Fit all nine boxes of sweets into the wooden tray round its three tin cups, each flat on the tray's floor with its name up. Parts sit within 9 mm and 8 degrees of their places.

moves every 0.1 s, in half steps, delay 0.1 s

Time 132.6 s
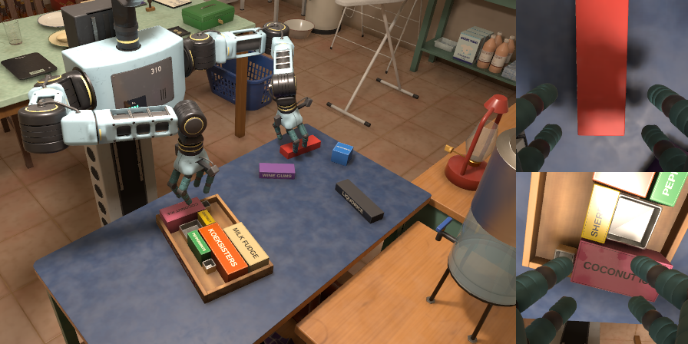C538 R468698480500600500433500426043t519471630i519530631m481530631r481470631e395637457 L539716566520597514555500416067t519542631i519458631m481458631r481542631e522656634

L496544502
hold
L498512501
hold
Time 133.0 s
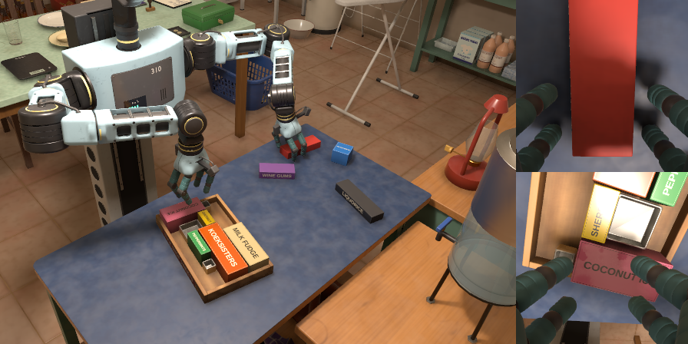C538 R468698480500600500433500426043t519471630i519530631m481530631r481470631e395637457 L539722566520597513555500416067t519542631i519458631m481458631r481542631e522658634

hold
hold
L497498499t500487500i500512500m500512500r500488500
hold
Lt500488500i500512500m500512500r500488500
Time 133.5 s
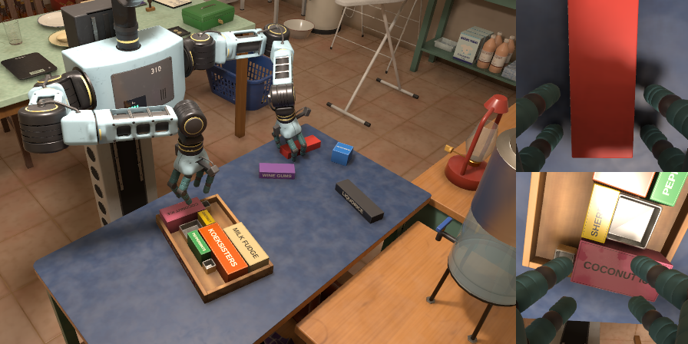C538 R468698480500600500433500426043t519471630i519530631m481530631r481470631e395637457 L539722566520597513555500416050t519533631i519466631m481465631r481535631e522658634

Lt500495500i500505500m500505500r500495500
Lt500496500i500505500m500505500r500495500
Lt500501500i500500499m500505500r500495500
Lt500496499i500508499m500507499r500493499
Lt500490498i500515497m500514497r500487497
Lt500486496i500522494m500520494r500480494
hold
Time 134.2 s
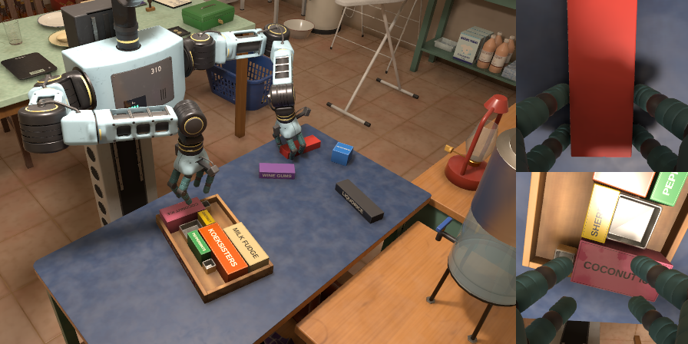C538 R468698480500600500433500426043t519471630i519530631m481530631r481470631e395637457 L539722566520597513555500416040t519528631i519471631m481471631r481528631e522658634

R500496509500504496500 L498490501m500519495
R505492524501512488500 L498472501t500488497r500482495
R512484546503522479500 L497448499500498500500
R520478571505534466500 L494426496
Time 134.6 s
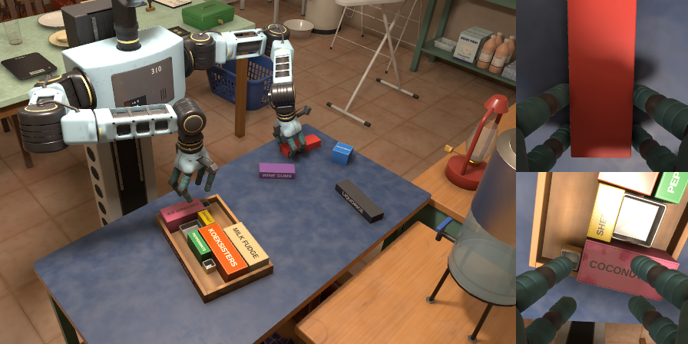C538 R470697483505600500429504430043t519471630i519530631m481530631r481470631e395637457 L539718566520597513555500416039t519527630i519471631m481472631r481528631e522657634

R526472592511544454500 L485412483499490507500
R533466611515552445500 L470408463499480516500
R537464622522556442500 L454418440501466529500e531476428
R540462628528556439500 L440438416502454539500e537476403
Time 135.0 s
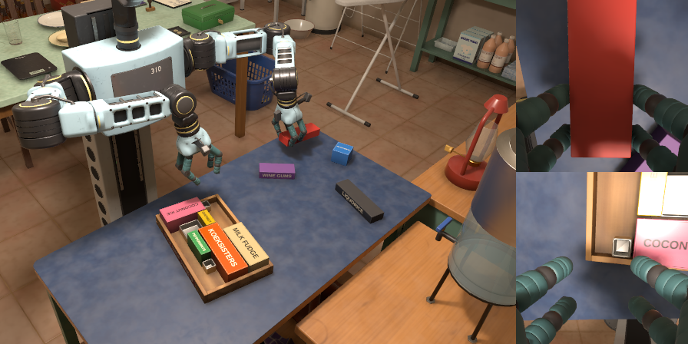C538 R476691500533594501417529452043t519470630i519530631m481530631r481470631e394634458 L535704561511598514563504422039t519527630i519471631m481472631r481528631e525654629

R537464627533552441500 L428456402505446547500e535480386
R533466620535546445500 L425470395512440550500e528488383
R528470605534538452500 L422478394517438552500e520496380
R522476583529528461500 L423484395522436552500e512502382
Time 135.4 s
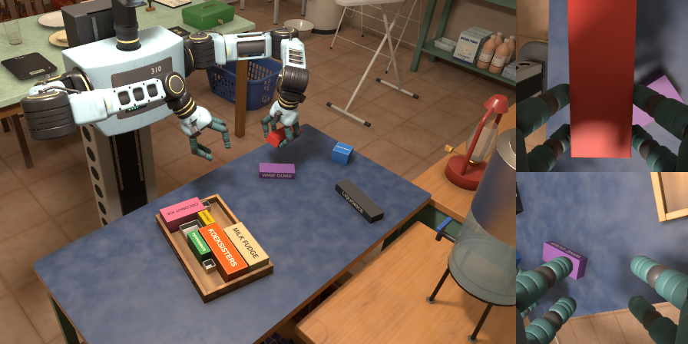C538 R483686519561579502422560484043t519470630i519530631m481530631r481470631e400631461 L523698544479596518580527447039t519527630i519472631m481472631r481528631e530652611

R513482558521518471500 L422486394526438552500
R505490533 L420486390530440552500
R501494515 L418486391532446546500
L421488396532454542500
